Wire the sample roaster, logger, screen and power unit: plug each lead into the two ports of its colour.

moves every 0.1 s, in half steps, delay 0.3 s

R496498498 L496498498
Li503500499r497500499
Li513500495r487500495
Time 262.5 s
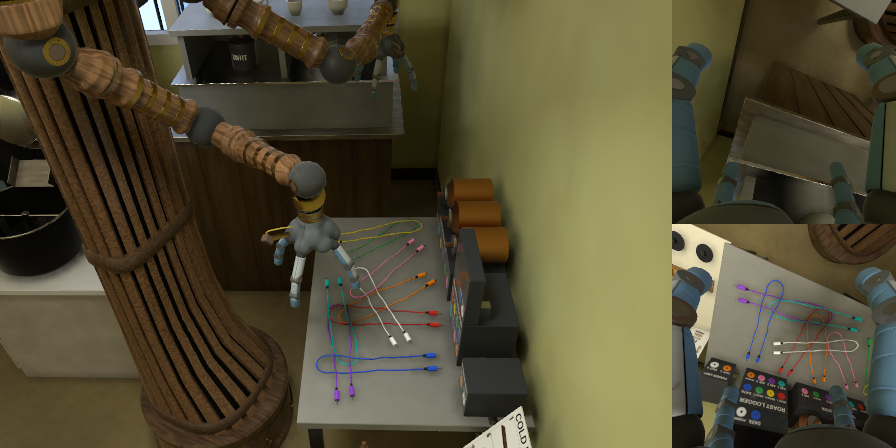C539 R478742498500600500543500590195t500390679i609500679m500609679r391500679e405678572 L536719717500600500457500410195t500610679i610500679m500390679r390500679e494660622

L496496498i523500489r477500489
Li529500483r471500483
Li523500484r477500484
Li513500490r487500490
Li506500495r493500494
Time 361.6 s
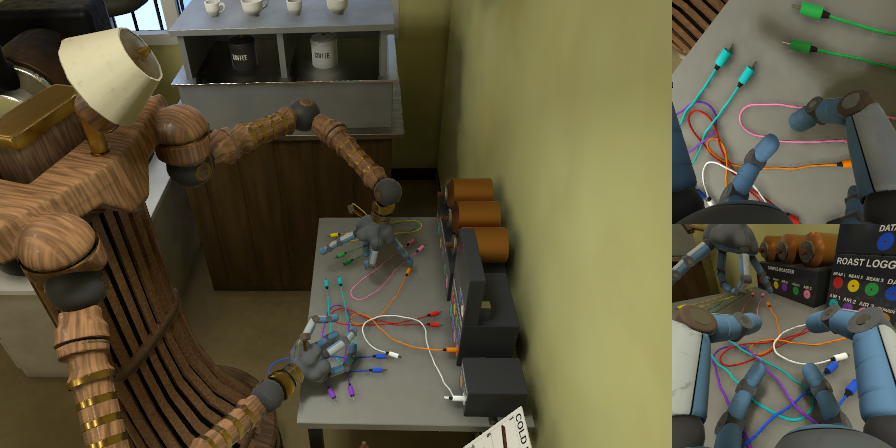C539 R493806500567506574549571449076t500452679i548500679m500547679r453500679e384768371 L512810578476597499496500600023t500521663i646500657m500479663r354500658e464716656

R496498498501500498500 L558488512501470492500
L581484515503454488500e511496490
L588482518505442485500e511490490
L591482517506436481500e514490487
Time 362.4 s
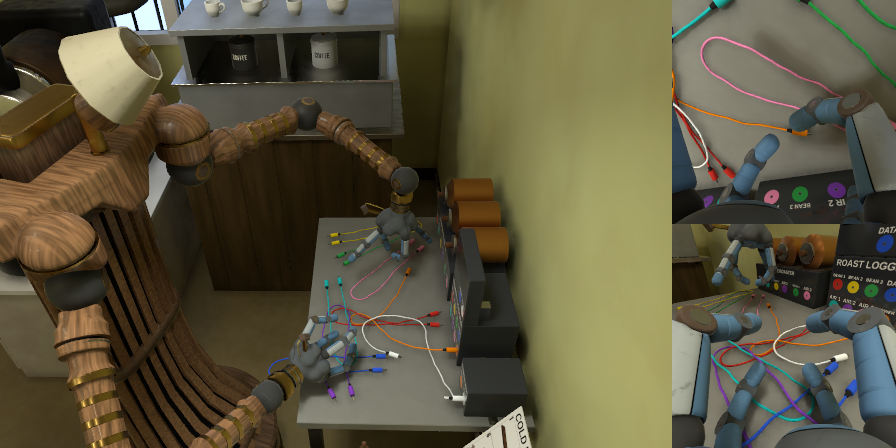C539 R493806500567505574550571450076t500452679i548500679m500547679r453500679e385767371 L536806582489599494451500587023t500521663i646500657m500479663r354500658e466715654

L549534508505484493500
L523532503502498496500r495496496
L509522500r492494493
Lr492492494
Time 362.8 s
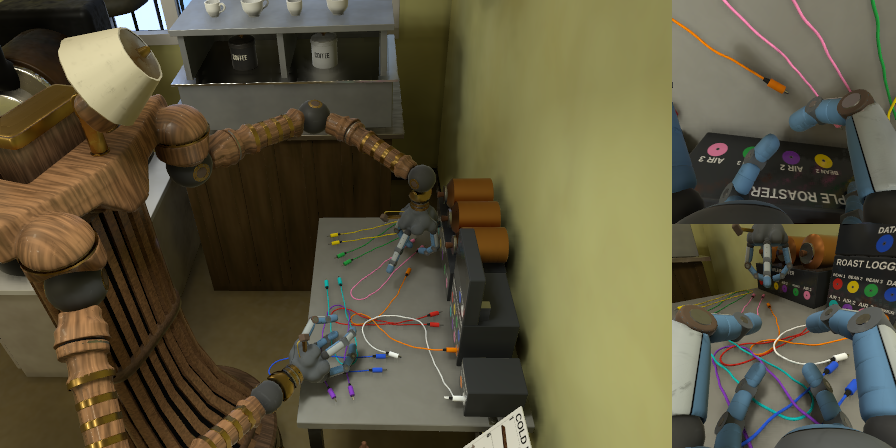C539 R492806500567505574550571450076t500452679i548500679m500547679r453500679e384768371 L555808586498600499421499561023t500521663i646500657m500479663r360505662e473715647

Lr491490493
Lr489489491
Lr488488490
Lr488487489
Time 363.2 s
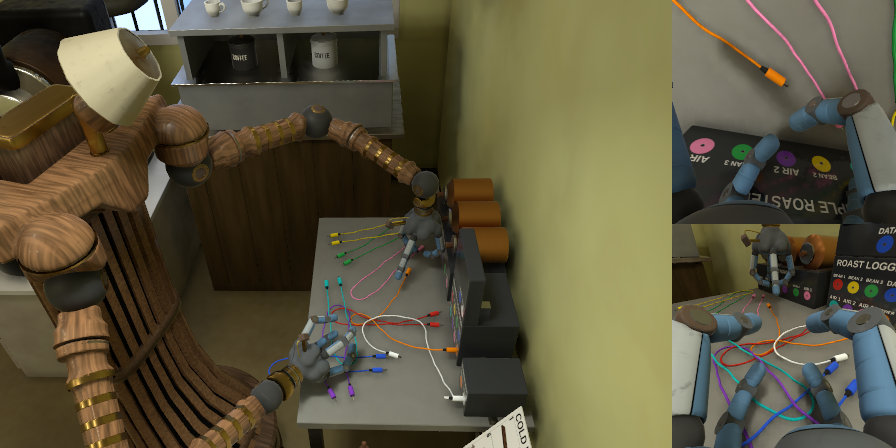C539 R492806500567505574550571450076t500452679i548500679m500547679r453500679e384768371 L558812587500600501418500557023t500521663i646500657m500479663r362509663e475717645

L498502499498510499500r486486487
L492508499498508499500r486486487
L481520498499502502500r485487486
L470536498499492502500r486487486
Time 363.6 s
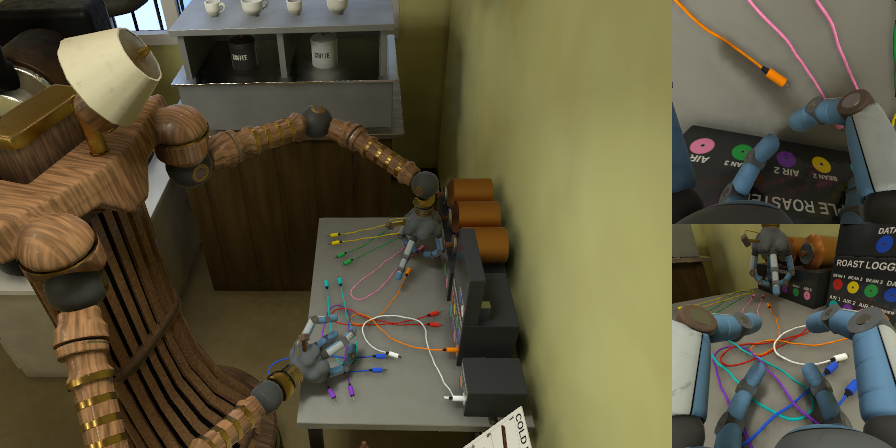C539 R492806500567505574550571450076t500452679i548500679m500547679r453500679e384768371 L558812587500600500418500557023t500521663i646500657m500479663r361508663e474717645

L466544498497490501500r490491489e490524509
L470544498497492501500r501501501e491526505
L479538498499494502500r507507508e500524496
L489530495r509508509
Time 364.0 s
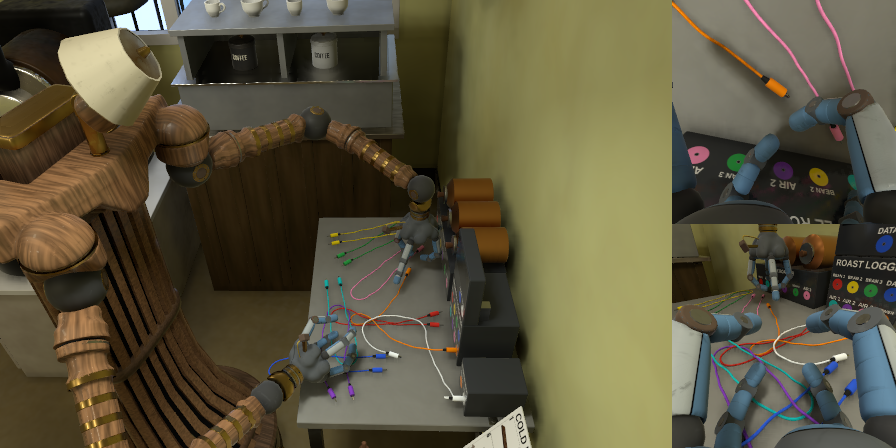C539 R493806500568505574550571450076t500452679i548500679m500547679r453500679e384768371 L554817586500600500414500551023t500521663i646500657m500479663r348494651e473720647

L494522498r506505506
L496518498
L496512498
L498506499
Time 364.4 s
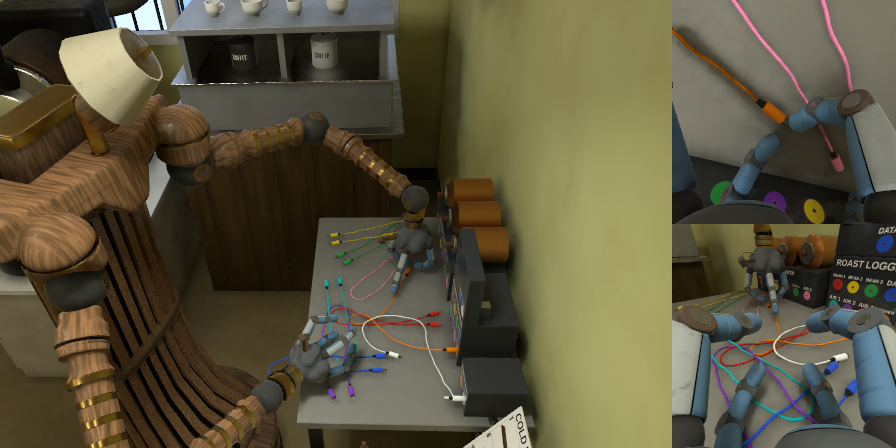C539 R492806500567505574550571450076t500452679i548500679m500547679r453500679e384768371 L551826586499600499412500547023t500521663i646500657m500479663r351497655e471724648

hold
hold
hold
hold
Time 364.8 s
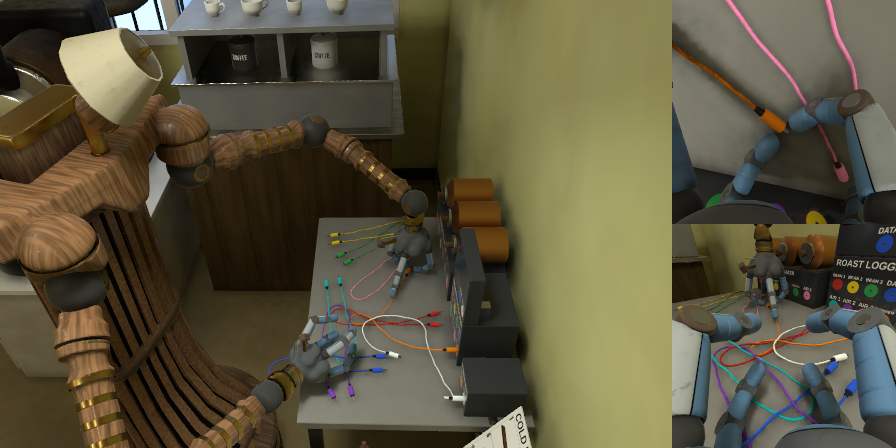C539 R493806500567505574550571450076t500452679i548500679m500547679r453500679e384768371 L550829586499600499412500547023t500521663i646500657m500479663r354499657e471727647

L494498499t500497500m500503500
L492496499t500495500m500505500
Lt500495500m500505500
Lt500495500m500506500
L497498497t500495500m500506500
Lt500495500m500506499
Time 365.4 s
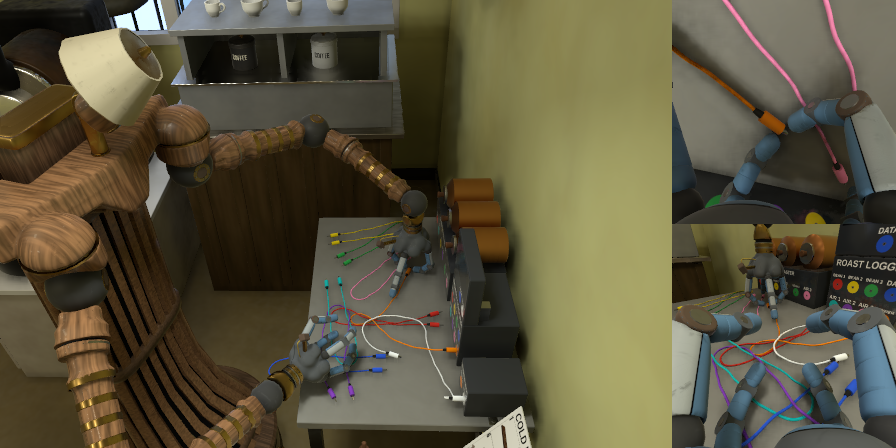C539 R492806500567505574550571450076t500452679i548500679m500547679r453500679e384768371 L550829586499600499412500547018t500519663i646500657m500481663r354499657e471727648

Lt500497500m500503499
Lt500493494i496500503m500513490r504501503
Lt500485486i493500506m500524478r507501506
Lt500478478i492500506m500532466r508500506
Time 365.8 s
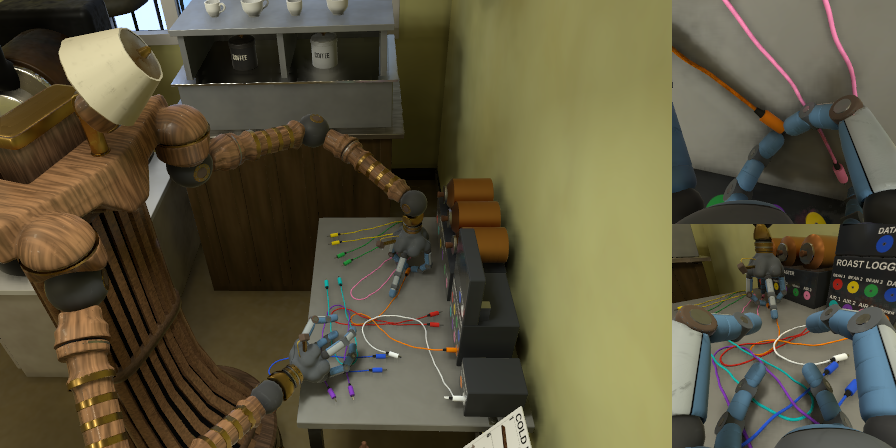C539 R492806500567505574550571450076t500452679i548500679m500547679r453500679e384768371 L550829586499600499412500547007t500513663i646500657m500487664r354499657e471727648

L498494499t500481483i492500506m500528473r508500506
L498490499t500484486i492500506m500524478r508500506
L498482499t500488491i492500505m500520483r508500505
L496474498t500491493i492500505m500515487r508500505
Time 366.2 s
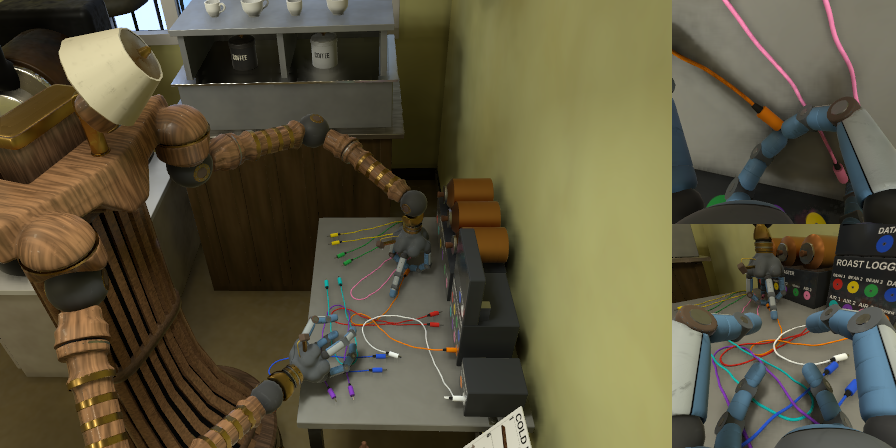C539 R493806500567505574550571450076t500452679i548500679m500547679r453500679e384768371 L550829586499600499412500547000t500510661i641500662m500492660r359500662e471727648

L495466496i492500505r508500505e502482501
L492456492t500491492i492500505m500516486r508500505e504476500
L487442479501502498500i492500504r508500504e507466499
L479432463503504497500i492499504r508500504e511458494
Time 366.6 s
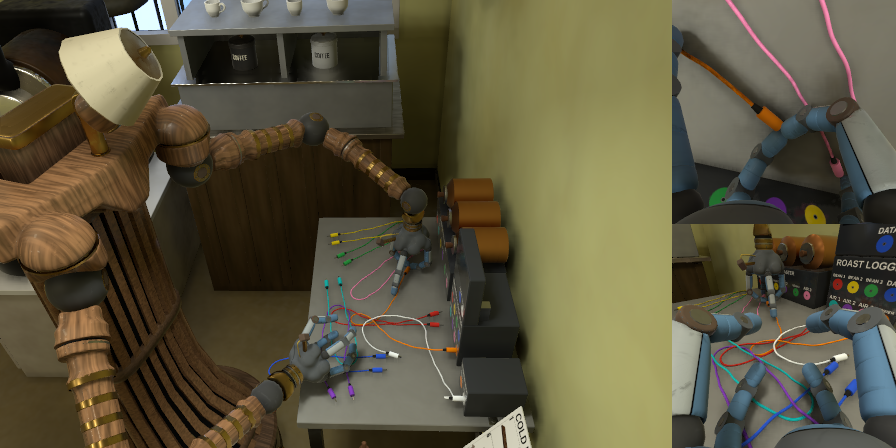C539 R492806500567505574550571450076t500452679i548500679m500547679r453500679e384768371 L550826586500600499412500547000t500509661i631500668m500492661r369500668e471725648

L469436441506508496500i493499504r507500504
L459446423508510497500t500490491m500518484
L454454415511512496500t500487489i496500502m500521480r504500502e530470465
L455458413511514494500t500485486m500524476e536464457
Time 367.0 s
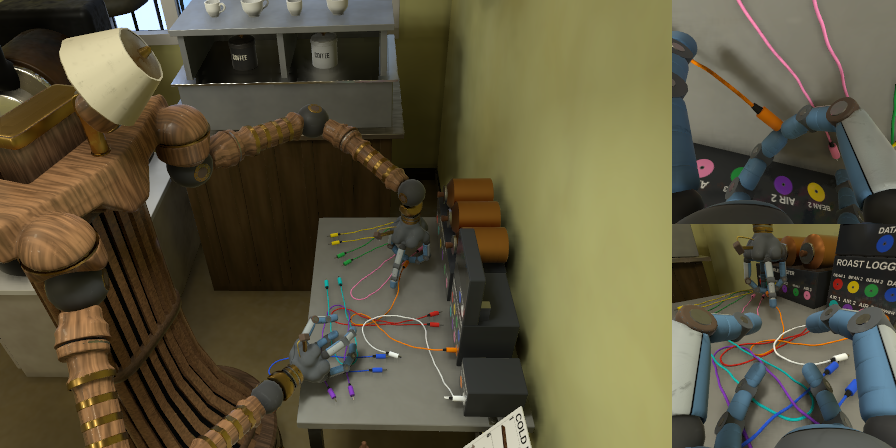C539 R492806500567505574550571450076t500452679i548500679m500547679r453500679e384768371 L547815582501600500412501548000t500509661i621500674m500492661r379500674e471717649

L453458412509516493500t500483484m500527472e536464452
Re504500500 L451460411509516493500t500485487m500524476r501500501e539470445
L453458412509514493500t500483484m500527472e540472439
L453460412509512495500i499500500e540472432
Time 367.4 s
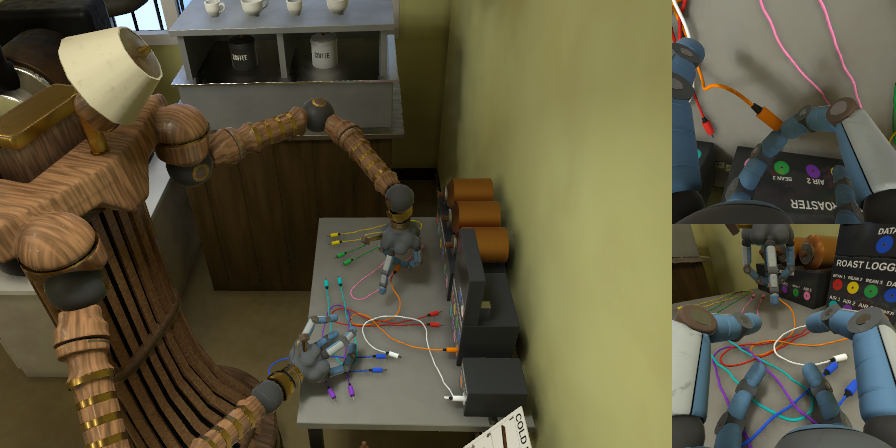C539 R492806500567505574550571450076t500452679i548500679m500547679r453500679e384767371 L539804564506600508417500556000t500509661i616500677m500492661r384500677e477709643

L454472415506510496500
L459484423504508495500t500485487m500524476r501500500
L473504451t500488489i499500501m500521480
L486516477t500491492m500517485r502500501
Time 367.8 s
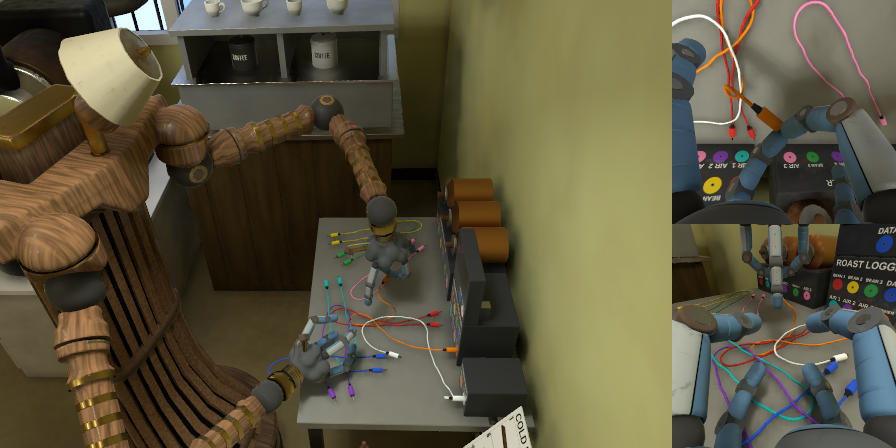C539 R492806500567505574550571450076t500452679i548500679m500547679r453500679e384768371 L529796545512598514424500565000t500509661i615500677m500492661r385500677e485702631

L493514495t500491493m500516486r501500500
L497506501i501500500r499500500
hold
hold
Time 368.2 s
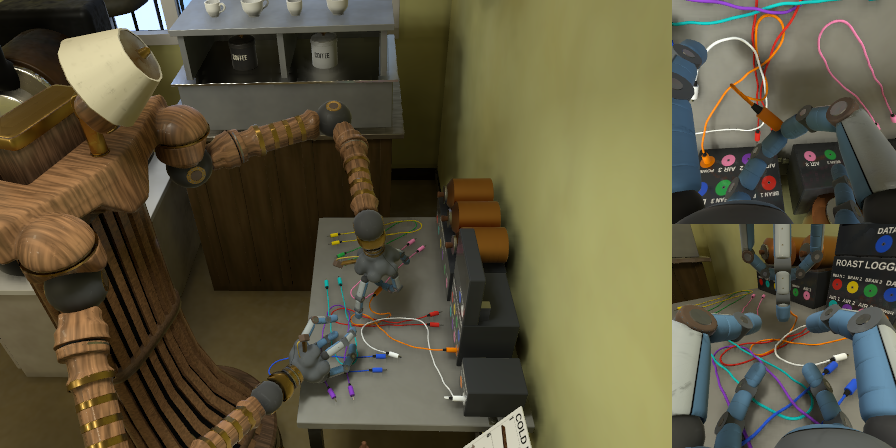C539 R492806500567505574550571450076t500452679i548500679m500547679r453500679e384768371 L523796534515598516426500567000t500509661i614500678m500492661r386500678e489703622

hold
R504498506t500504500i496500500m500495500r505500500
R512496514501500498500
R522494525503498497500t500504500i496500500m500495500r505500500
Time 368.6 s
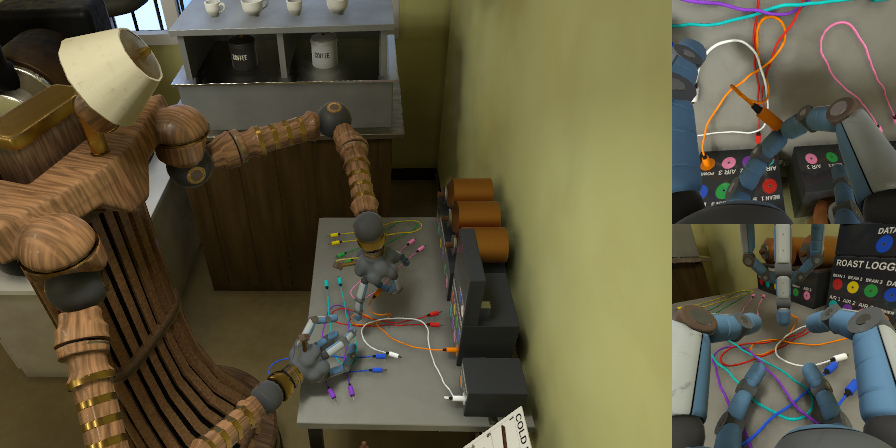C539 R492806500567505574550571450076t500452679i548500679m500547679r453500679e384768371 L523797534515598515426501567000t500509661i615500678m500492661r385500678e489703622

R533492534503498497500t500504500i496500500m500495500r505500500
R539490541504498495500t500504500i496500500m500495500r505500500
R538492543504496495500t500504500i496500500m500495500r505500500
R538488543504496495500t500504500i496500500m500495500r505500500
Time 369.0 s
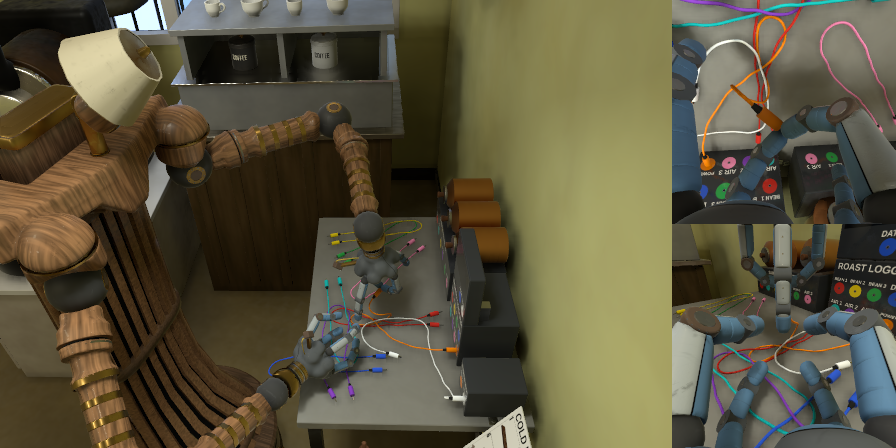C539 R496805504567503574551571451066t500456679i544500679m500543679r458500679e388768373 L523797534515598515426501567000t500509661i615500678m500492661r385500678e489703622

R538488543504498495500t500504500i496500500m500495500r505500500
R538484543t500504500i496500500m500495500r505500500
R536484542503500499500t500504500i496500500m500495500r505500500
R533484540t500504500i496500500m500495500r505500500
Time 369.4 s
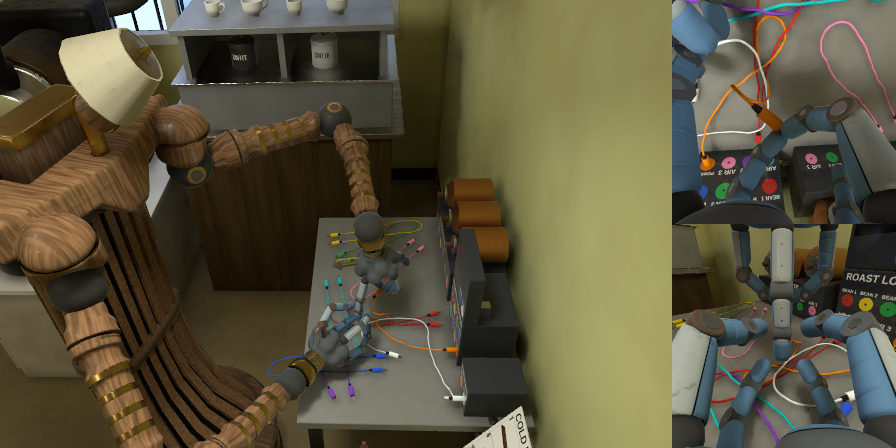C539 R505803514565498576555571455055t500462679i539500679m500537679r463500679e401768379 L523797534515598515426501567000t500509661i615500678m500492661r385500678e489703622

R530484537t500504500i496500500m500495500r505500500 Lm500517485r500500499
R523488527t500504500i496500500m500495500r505500500
R515490522t500504500i496500500m500495500r505500500
R512492514t500504500i495500500m500495500r505500500
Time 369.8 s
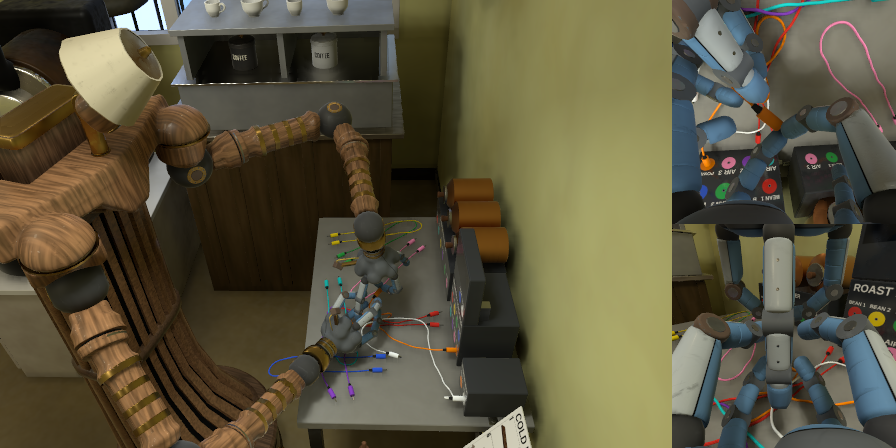C539 R514800523564496577556571457044t500467679i534500679m500531679r469500679e409771387 L523797534515598515426501567000t500509661i615500678m500492661r385500678e489703622

R508492512t500504500i495500500m500495500r506500500
R504494506t500504500i495500500m500494500r506500500
R500496504t500504500i495500500m500494500r506500500
Rt500504500i495500500m500494499r506500499
